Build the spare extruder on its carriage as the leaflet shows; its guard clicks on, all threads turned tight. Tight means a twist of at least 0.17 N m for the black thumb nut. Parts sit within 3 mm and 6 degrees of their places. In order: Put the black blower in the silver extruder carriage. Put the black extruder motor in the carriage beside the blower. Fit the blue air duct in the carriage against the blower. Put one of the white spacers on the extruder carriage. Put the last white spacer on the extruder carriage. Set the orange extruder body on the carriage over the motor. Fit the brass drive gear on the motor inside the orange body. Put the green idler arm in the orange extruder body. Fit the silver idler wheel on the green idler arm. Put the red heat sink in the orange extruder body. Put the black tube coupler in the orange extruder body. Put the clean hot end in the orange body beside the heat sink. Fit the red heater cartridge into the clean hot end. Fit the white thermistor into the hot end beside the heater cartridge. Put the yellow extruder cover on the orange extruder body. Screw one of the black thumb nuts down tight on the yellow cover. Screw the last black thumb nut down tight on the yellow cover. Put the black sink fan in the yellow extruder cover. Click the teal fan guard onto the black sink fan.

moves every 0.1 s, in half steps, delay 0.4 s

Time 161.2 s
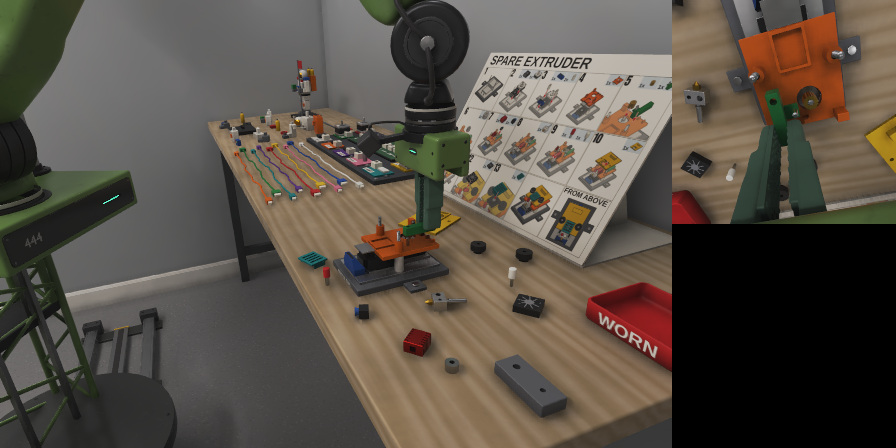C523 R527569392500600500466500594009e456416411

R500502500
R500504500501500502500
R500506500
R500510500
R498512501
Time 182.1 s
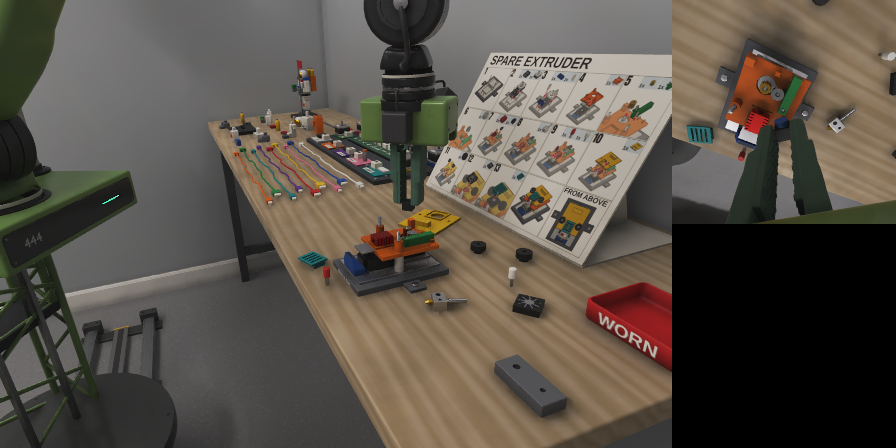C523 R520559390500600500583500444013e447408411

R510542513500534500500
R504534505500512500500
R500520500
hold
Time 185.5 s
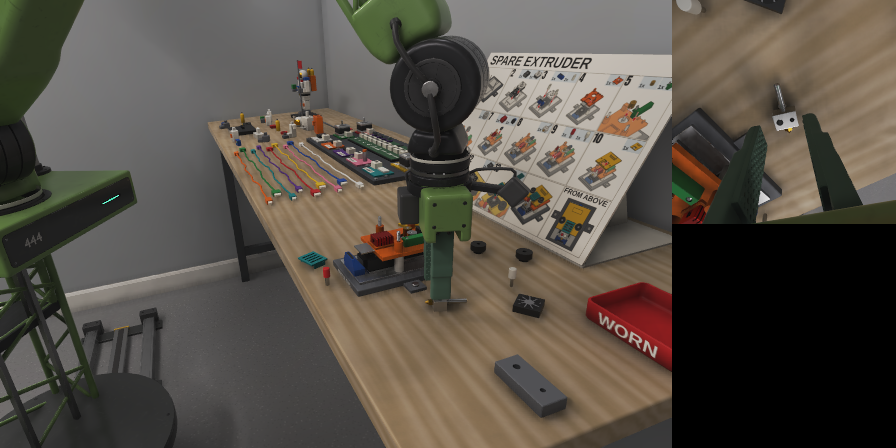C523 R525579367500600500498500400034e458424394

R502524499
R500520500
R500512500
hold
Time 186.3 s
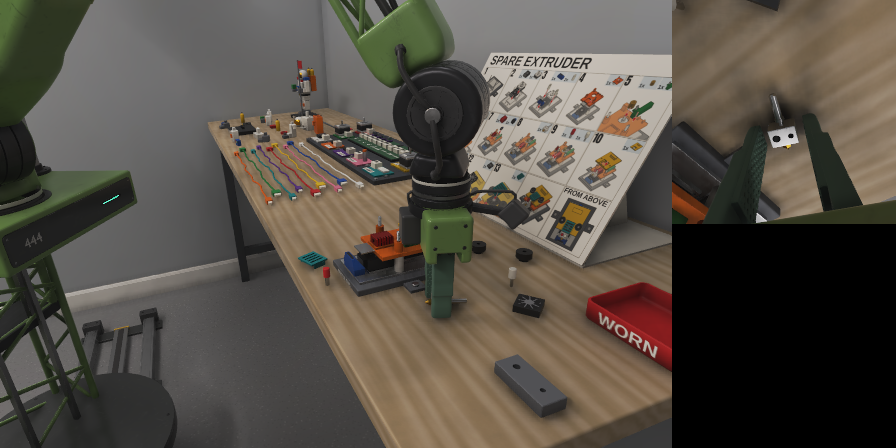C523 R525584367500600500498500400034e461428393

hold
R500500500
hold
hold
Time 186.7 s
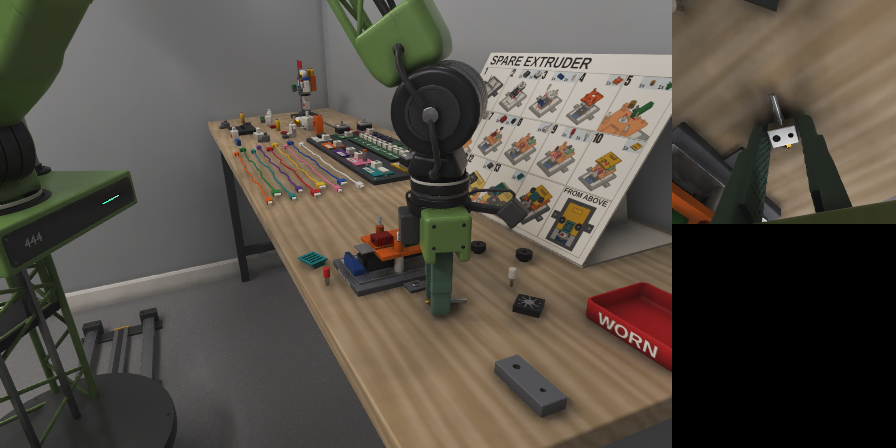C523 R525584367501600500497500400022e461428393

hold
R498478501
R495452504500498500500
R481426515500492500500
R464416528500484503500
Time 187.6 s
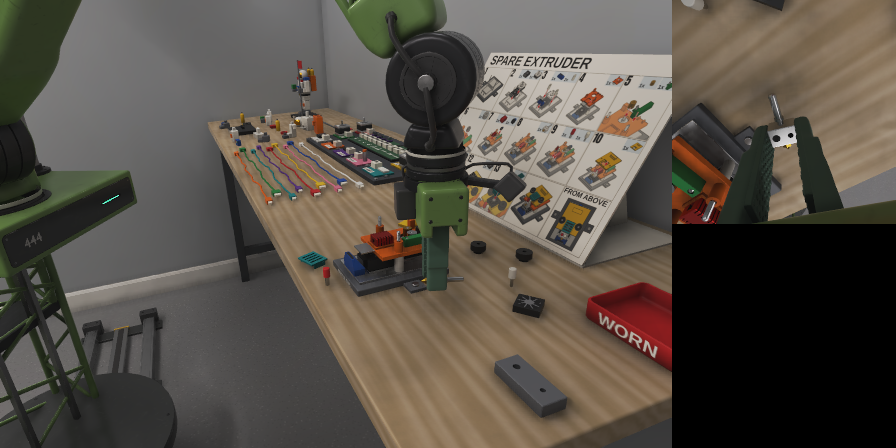C523 R523575368501600500500500400021e456421396

R441506544500476503500
R458518530500484503500
R478538514500492503500
R494550505501496502500
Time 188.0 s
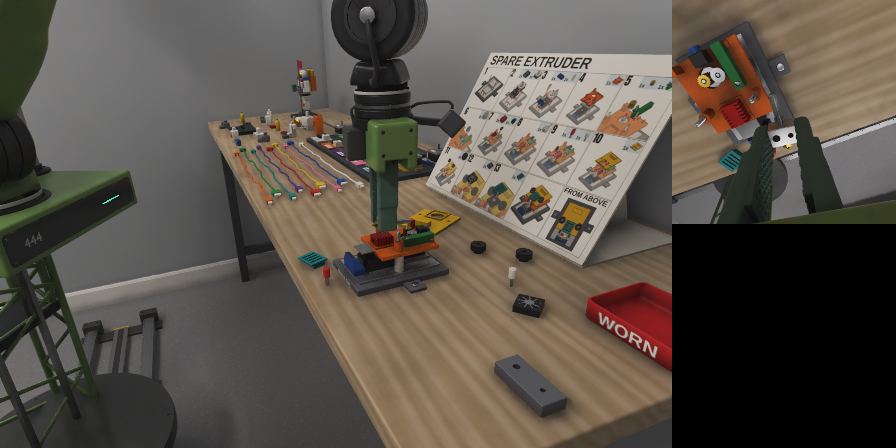C523 R508561380498600499521499402021e443406405

R501546502
R503532500
R500516500
hold
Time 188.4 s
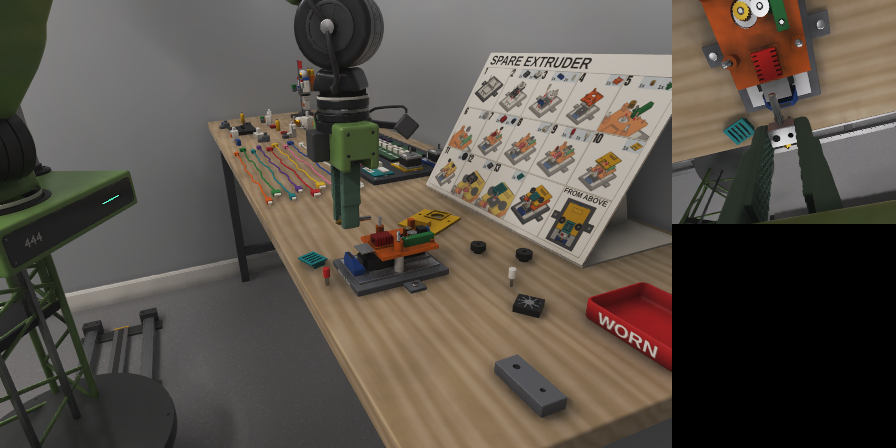C523 R498565387497600498533499406021e442404408

hold
hold
hold
R503500500
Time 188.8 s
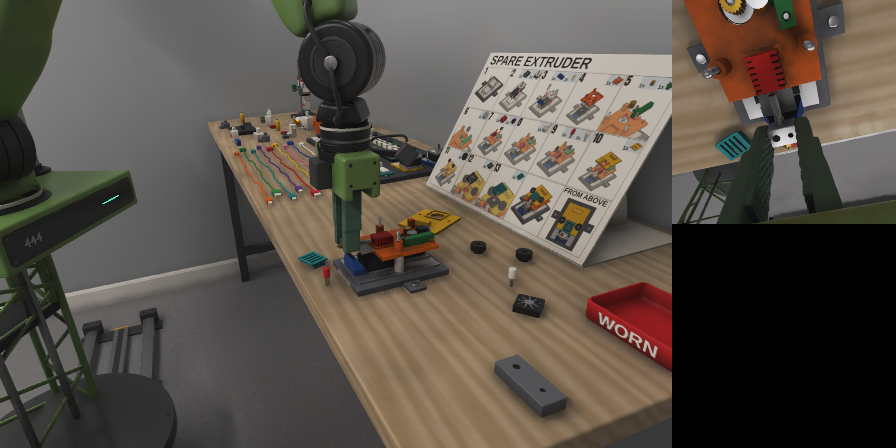C523 R498573387496600498534500406021e447409407

R504502499
R508502501
R510500503
R511500504500500497500
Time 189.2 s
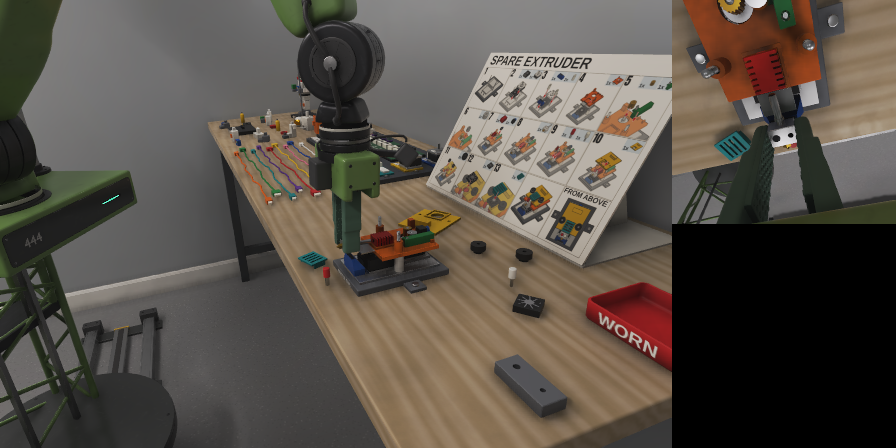C523 R498572387496600498534500406021e446408407

R511502504501500494500
R511502504501500494500
R511502504502500496500
R512502506
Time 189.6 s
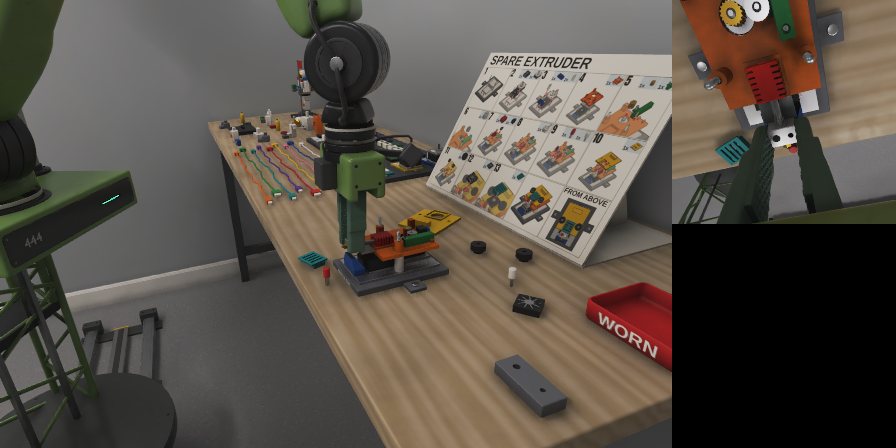C523 R500573387497600498534500406021e447409407

R512502506
R508500504
R506500501502500499500
hold
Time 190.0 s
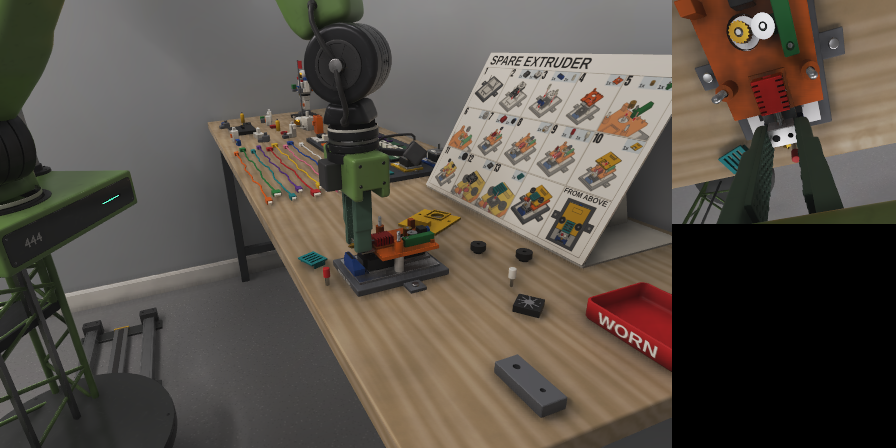C523 R502573388500600499534499406021e448409407

R500502500
hold
hold
R500500500500500500510
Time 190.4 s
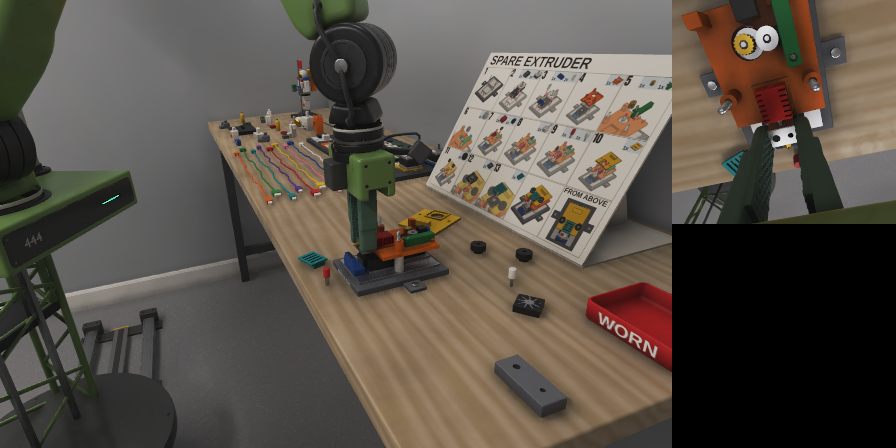C523 R504573389500600500534500406021e448410407

R500500500500500500506
hold
hold
R500498500
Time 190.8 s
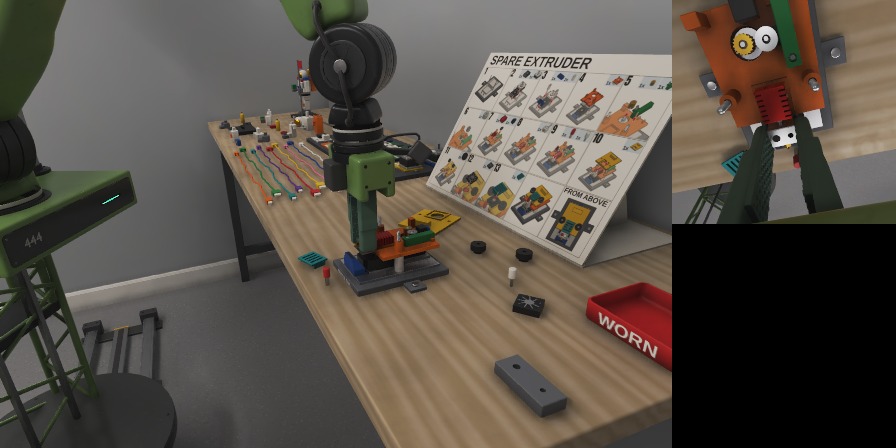C523 R504573389501600500534500406021e448410407

R500484500
R497472500500498500500
R488470497500488500500
R478480492500474500497
R463494488500456500500
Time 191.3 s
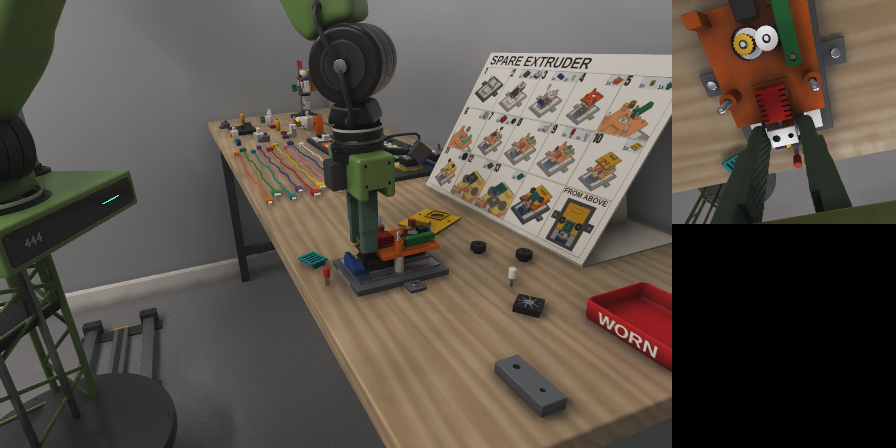C523 R504573389501600500534500406027e448410407

R452510484500444500500
R456526483500448500500
R467536487498460501500
R481538495498476501500
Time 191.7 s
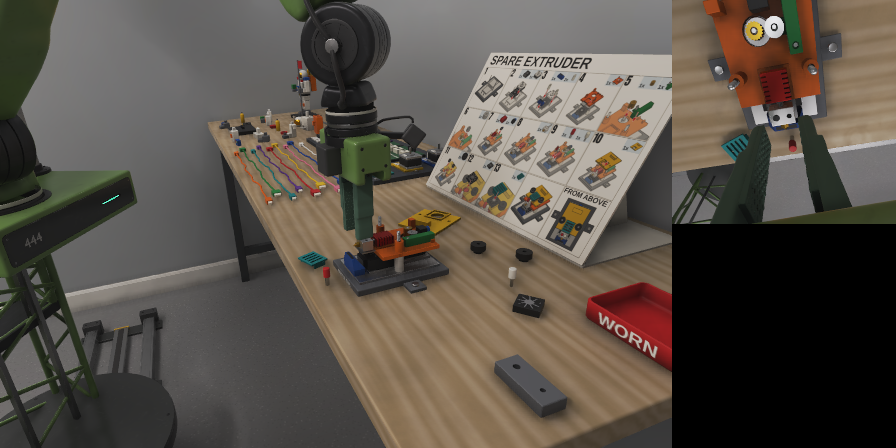C523 R501567388501600500543500410024e443406408

R490528497500490500500
R498516497
R500504500
hold
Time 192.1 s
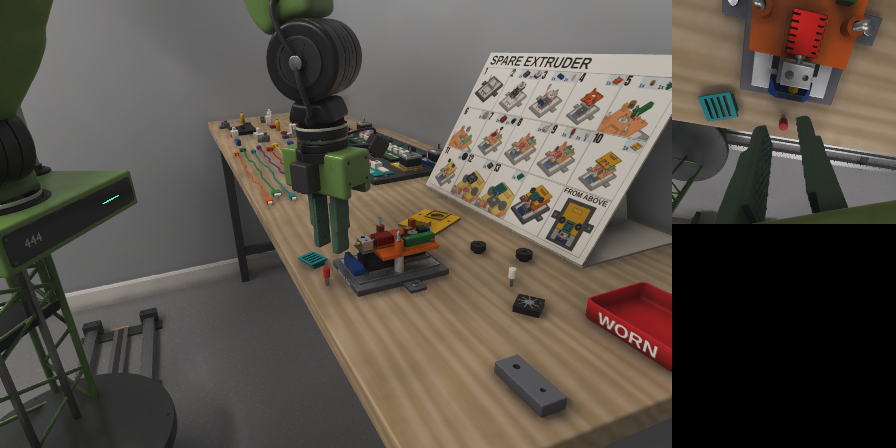C523 R492572385501600500573499432024e443406404

hold
R500512500
R500522500501500502500
R500524500
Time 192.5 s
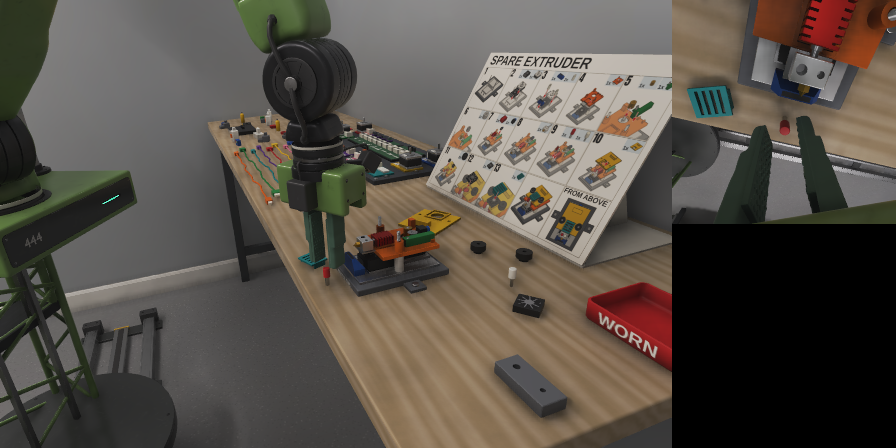C523 R491576385501600500577499436024e445408402

R500520500
R500512500
hold
hold
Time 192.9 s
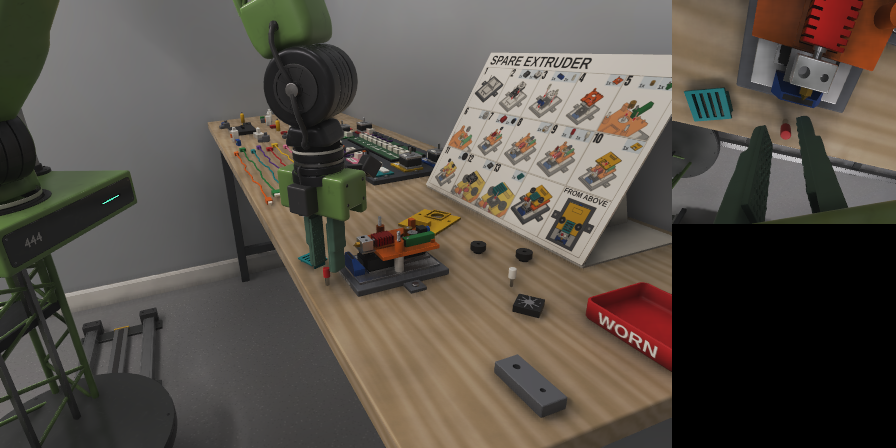C523 R491579385500600500576500436024e447410402

R500500500500500500476
R500500500
hold
hold
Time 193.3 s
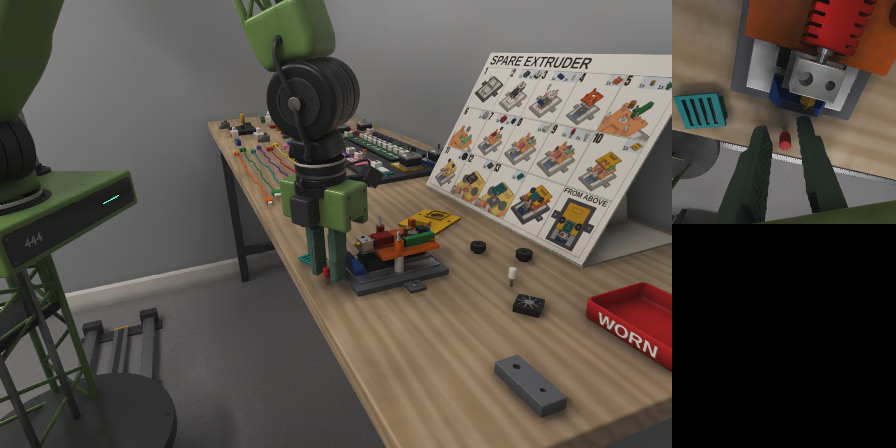C523 R491582385500600500576500436024e449412401

hold
hold
hold
hold
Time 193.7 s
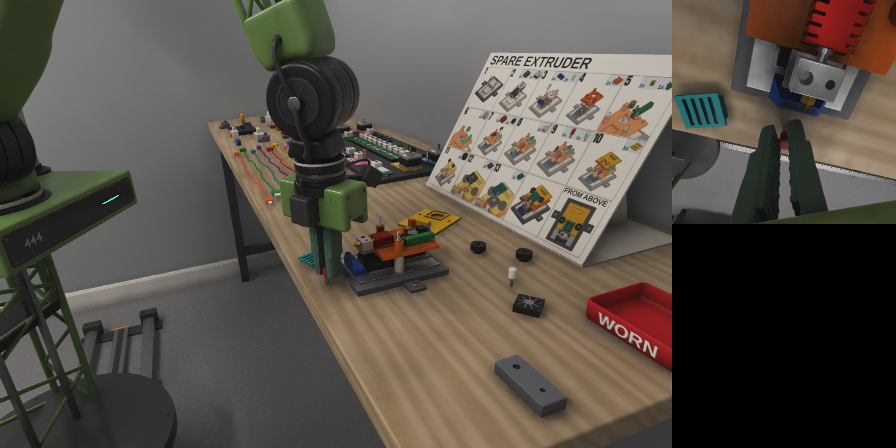C523 R491582385500600500576500436009e448412401

hold
hold
R500482500500498500500
R503462500500492500500
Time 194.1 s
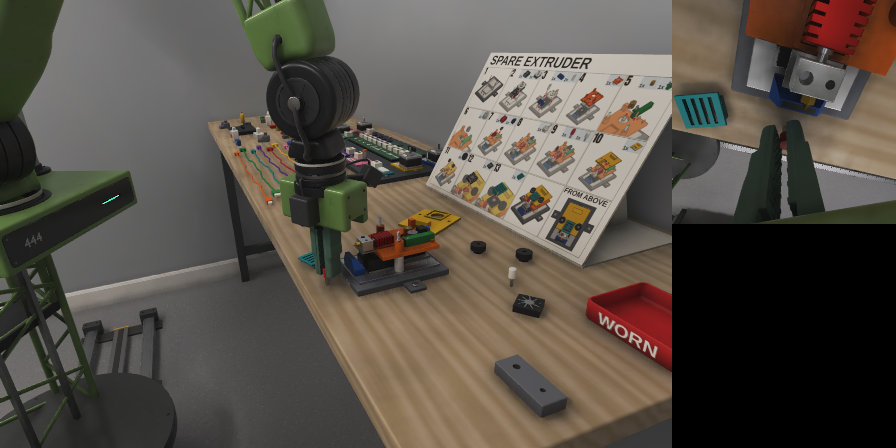C523 R491582385500600500576500436008e448412401

R511448507500470500500
R520444512500448500500
R528438516500434500500
R531442517500428500500
R534454517500426500500
R531468517500428500500
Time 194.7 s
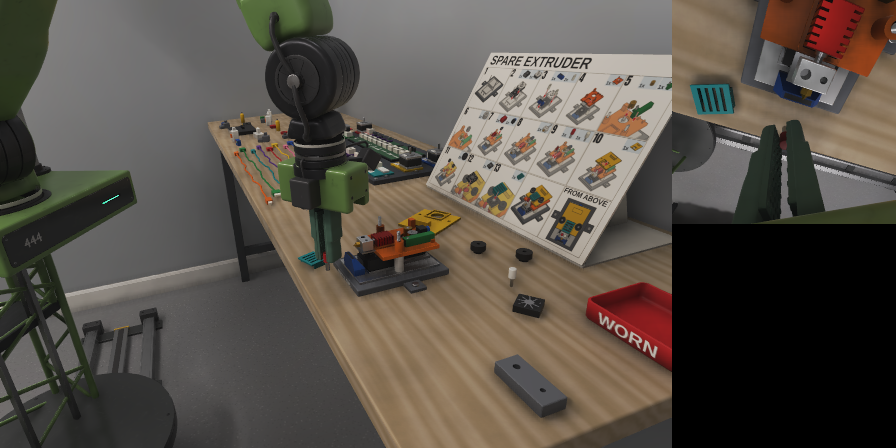C523 R492575385500600500583500444008e444408403

R525492516500436500500
R519516511500450500500
R512528506502470499500
R504530502502486499500
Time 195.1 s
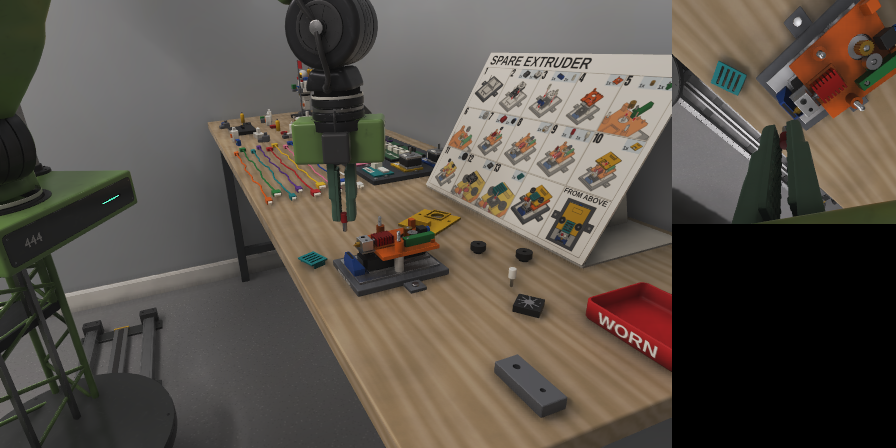C523 R499562389500600500600500495008e439402409

R500518500
R500506500
R500500500
hold
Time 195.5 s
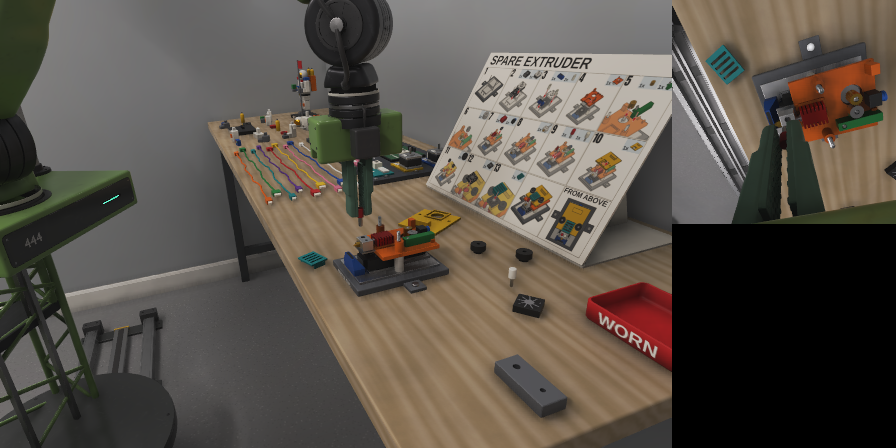C523 R503564391500600500595500532008e442404411

hold
R500502500
R503504500498500501500
R503508500
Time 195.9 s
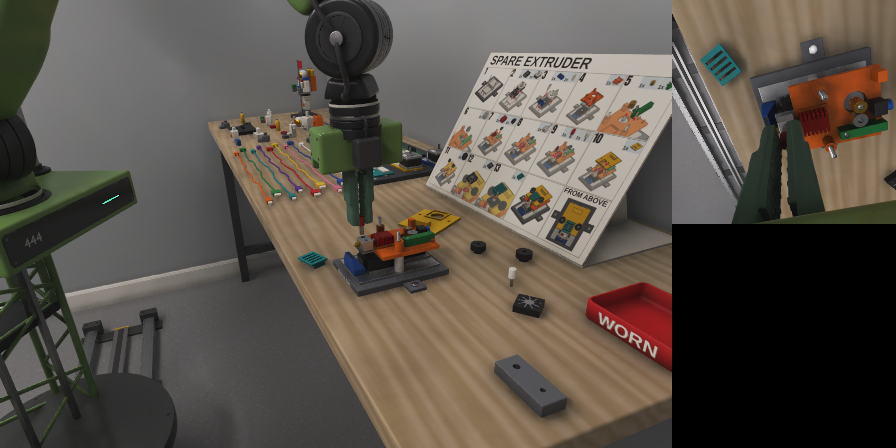C523 R503566391500600500594500534008e444405410

R500510500
R499510498500500497500
R500510500502500493500
R500512500504500492500
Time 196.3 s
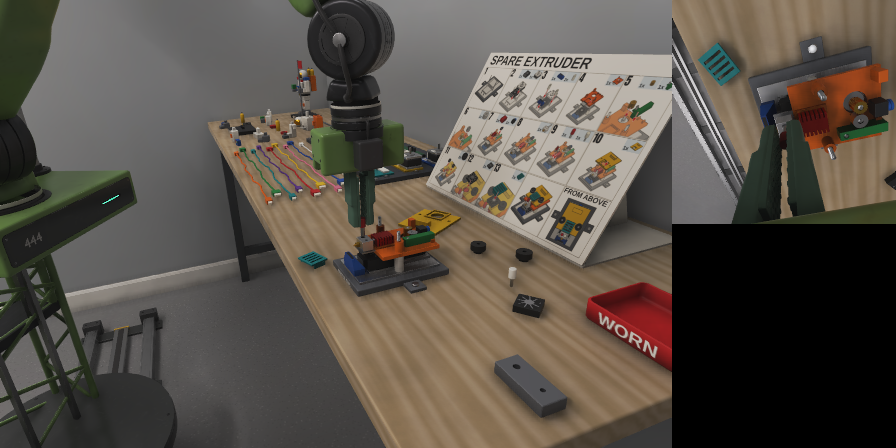C523 R504567392500600500594500534008e444406410

R500512500504500492500
R500514500502500493500
R500518500502500496500
R501520502
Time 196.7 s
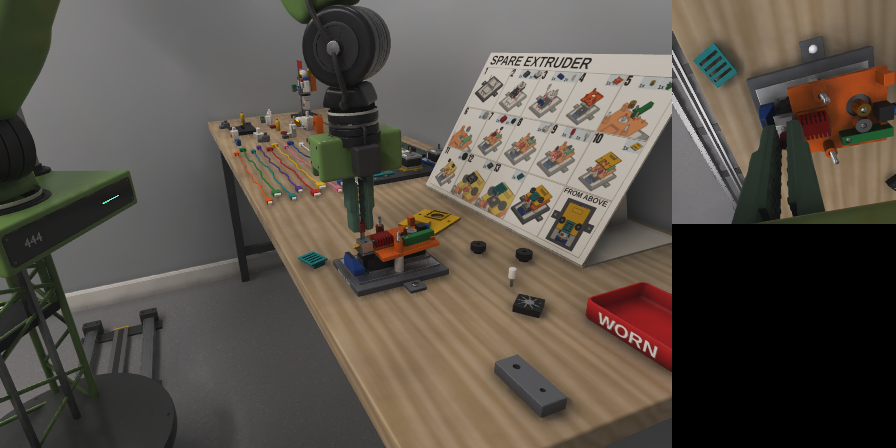C523 R503569391503600501594497534008e445406410

R501522502
R501522502500500500500
hold
hold
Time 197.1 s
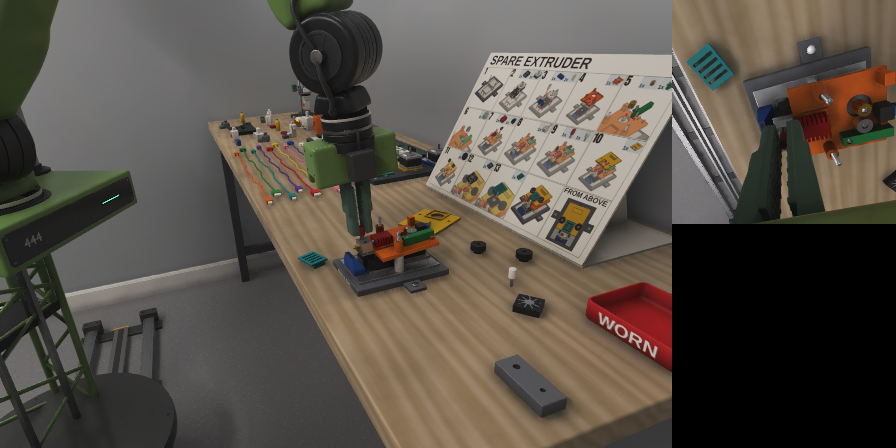C523 R503570391507600502594492534008e444406408

R501506502500500503500
R498498501498500507500
R498496501497500510500
R500496500497500510510
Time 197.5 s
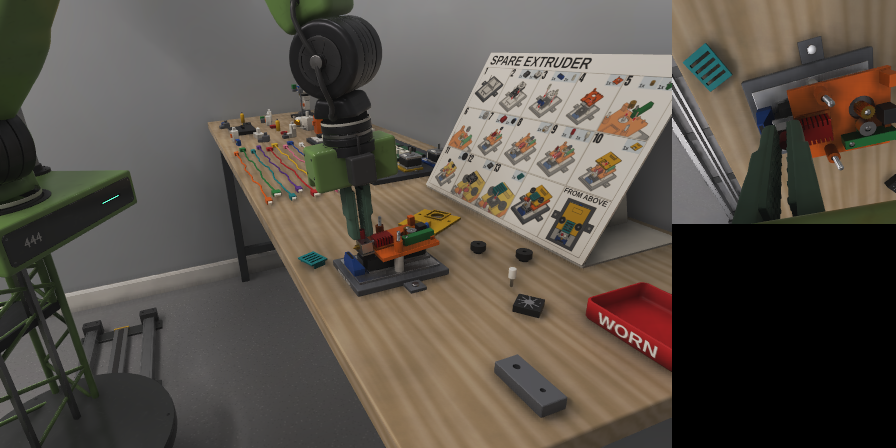C523 R503571391508600502594492534008e445407408

R502498499498500507506
hold
hold
R500496500
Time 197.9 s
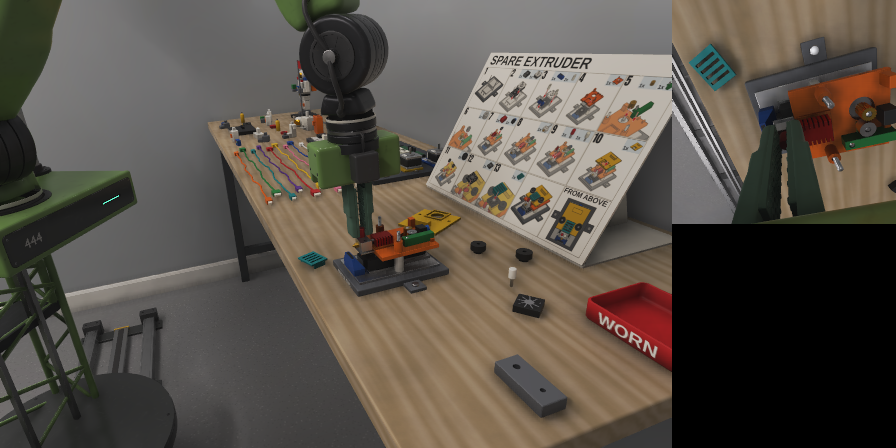C523 R503570392502600501594498534008e446407409

R500482500
R500466500
R512464496
R528474491500500500510
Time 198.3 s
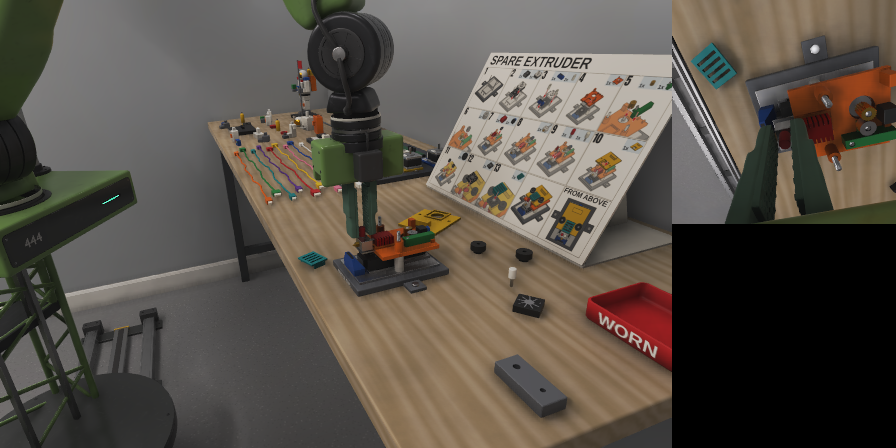C523 R503570391500600500594500534014e446408409

R561488480
R586500471
R604516464
R610524462
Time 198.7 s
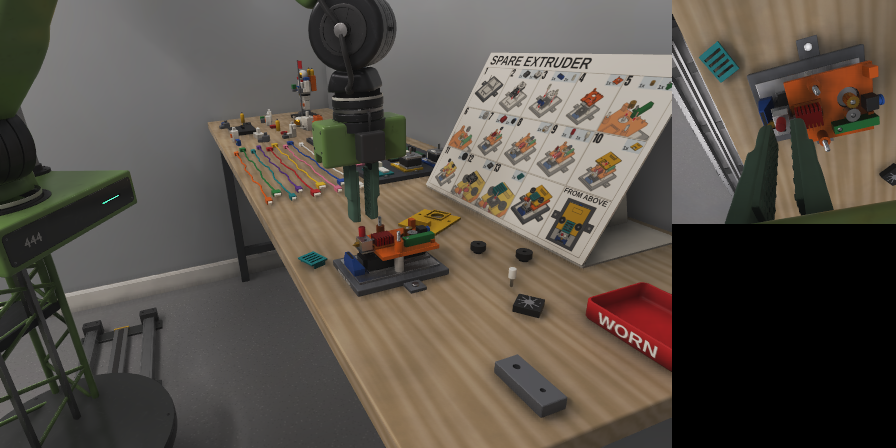C523 R505564391500600500594500534014e443405410

R610530462
R607534465
R592536468
R573536476
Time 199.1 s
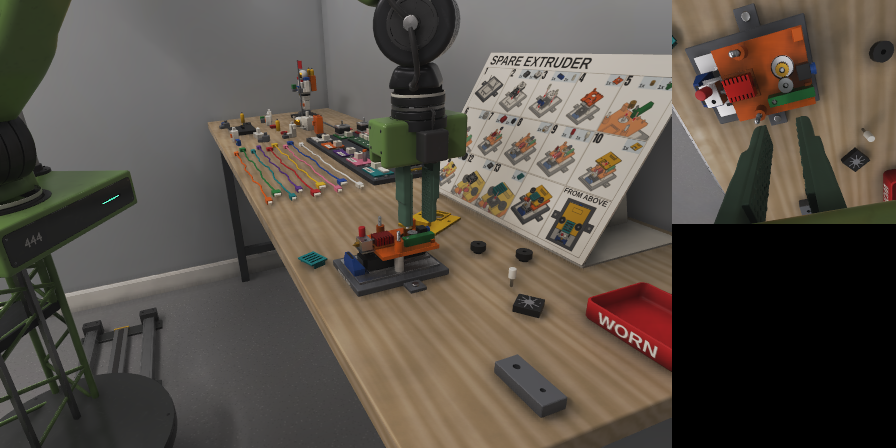C523 R525564384500600500594500534024e451412408

R548532483
R527528492
R512514496
hold
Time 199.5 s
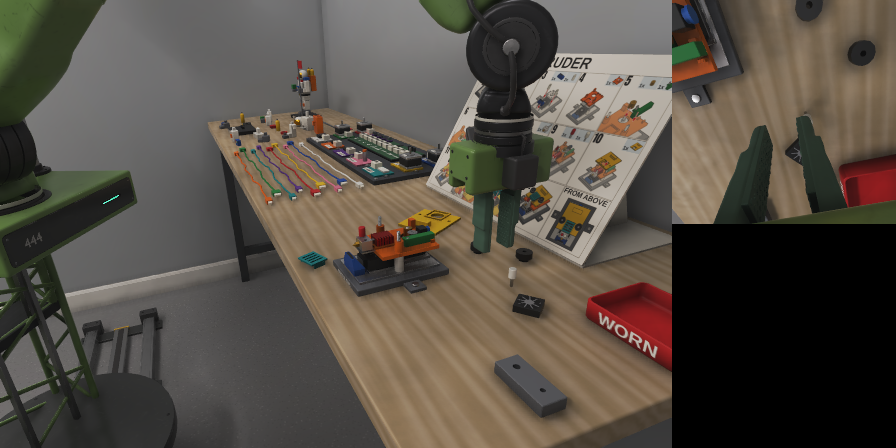C523 R546572377500600500594500534024e465428403

hold
hold
R497512500
R497522500
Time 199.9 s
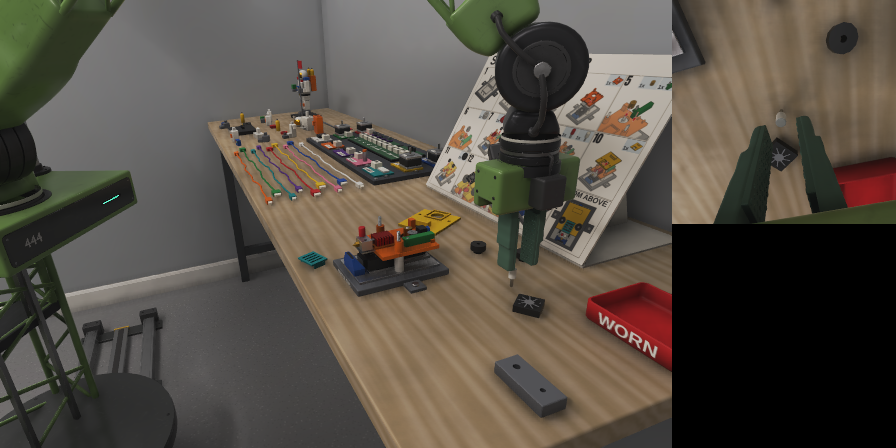C523 R552576375500600500594500534024e470435401

R498526501
R498520501
R500512500
hold
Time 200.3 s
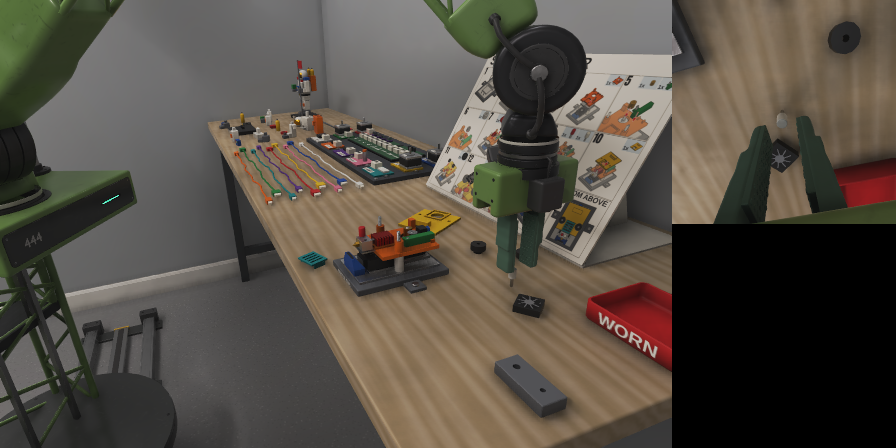C523 R551578375500600500594500534024e470435401

hold
R500500500500498500476
hold
hold
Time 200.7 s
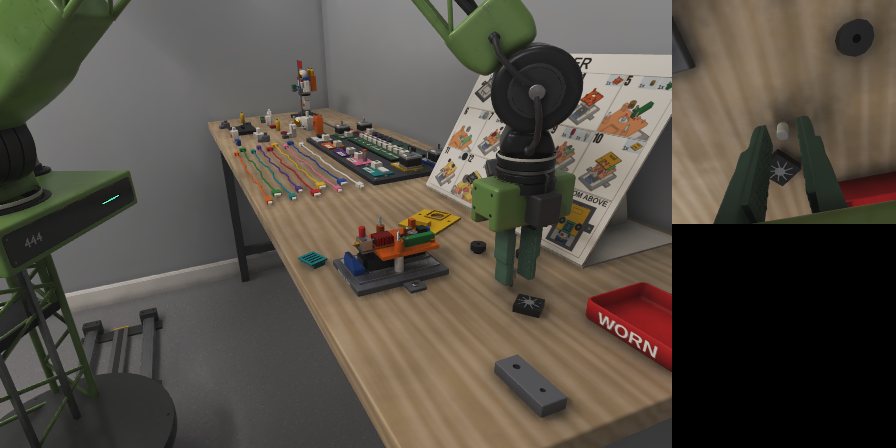C523 R551582375500600500594500534024e472438401

hold
hold
hold
hold
